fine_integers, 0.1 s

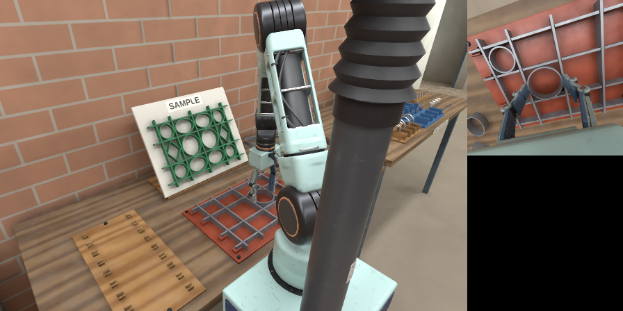R 368 -244 48, 0 -1 -100, 0 100 -1, 82. Base. Camera -186 391 650, 66 -59 -48, -67 -75 0
36817,-24390,4778,22,31379,-202,8246,0,0,0

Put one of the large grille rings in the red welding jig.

36822,-24394,4771,20,31380,-201,9864,1,-18,-1
